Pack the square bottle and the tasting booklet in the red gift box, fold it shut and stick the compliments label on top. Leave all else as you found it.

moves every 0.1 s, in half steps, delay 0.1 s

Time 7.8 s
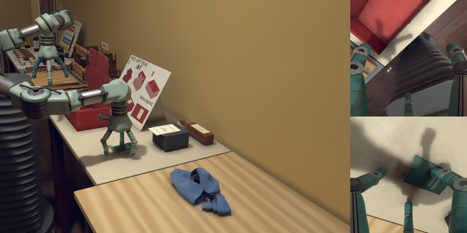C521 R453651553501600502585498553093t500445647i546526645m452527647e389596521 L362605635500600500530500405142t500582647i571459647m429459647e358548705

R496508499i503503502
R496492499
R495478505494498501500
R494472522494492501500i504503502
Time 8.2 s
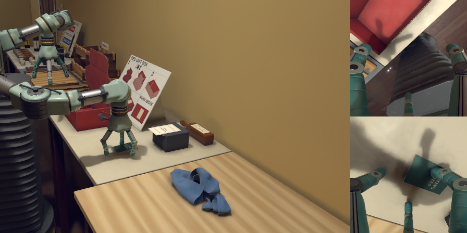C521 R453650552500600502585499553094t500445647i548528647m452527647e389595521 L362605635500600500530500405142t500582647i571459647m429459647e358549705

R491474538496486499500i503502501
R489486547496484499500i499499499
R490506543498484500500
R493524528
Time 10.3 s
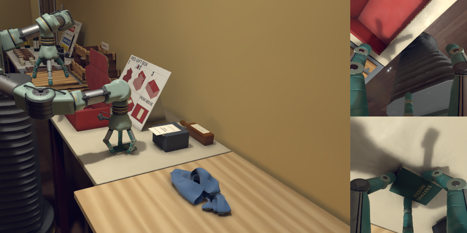C521 R452653560500600500579500561059t500465645i535518646m466517646e391596524 L362605635500600500530500405142t500582647i571459647m429459647e358548705

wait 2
R496488501
R496464501
R496438501
R498416502500498500500
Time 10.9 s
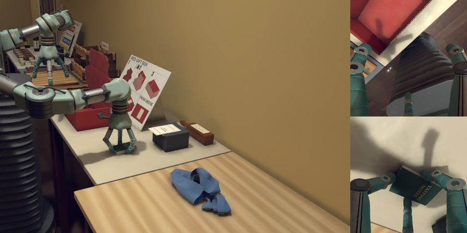C521 R452650560500600500579500561059t500465645i535518646m466517646e391595524 L362605635500600500530500405142t500582647i571459647m429459647e358548705

R497406505500492500500
R496400509500476500500
R493396516500460500500
R492392522500442500500
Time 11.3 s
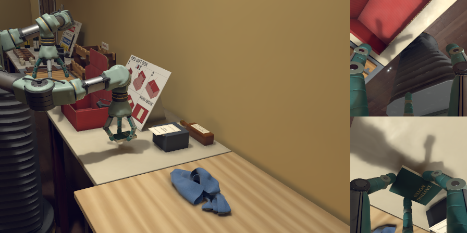C521 R452636561500600500574500568059t500465645i535518646m466517646e392586524 L362605635500600500530500405142t500582647i571459647m429459647e358548705

R489390527500430500500
R486396531500424500500i483494495m517495495
R477406539500420500500
R461430551500420500500
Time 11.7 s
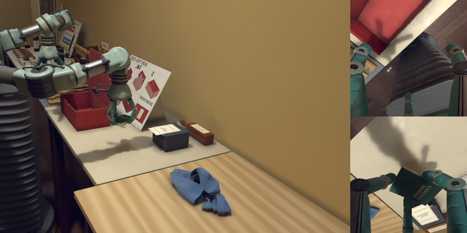C521 R450621565500600500544500590058t500465645i535518646m466517646e393576525 L362605635500600500530500405142t500582647i571459647m429459647e358548705

R445454562498420500500
R433474573498420500500
R426486578500420500500
R423492583500420502500
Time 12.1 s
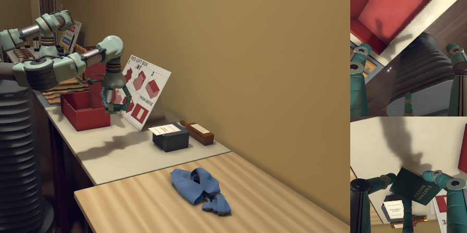C521 R442615575501600499503500600058t500465645i535518646m466517646e393572526 L362605635500600500530500405142t500582647i571459647m429459647e358548705

R428494576500426502500
R446496554500448502500
R467496531500470500500
hold
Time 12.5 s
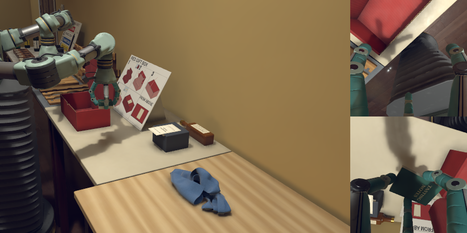C521 R433615584500600500472500596058t500465645i535518646m466517646e394571527 L362605635500600500530500405142t500582647i571459647m429459647e358548705

hold
hold
hold
B500499499
B503495497
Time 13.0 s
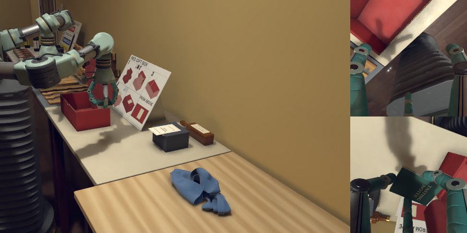C521 R433615584500600500470500595058t500465645i535518646m466517646e394571527 L362605635500600500530500405142t500582647i571459647m429459647e358548704

Ri482495496m518495496 B506488493
B511479487
B514471482
Rt500506499i482494495 B518463477
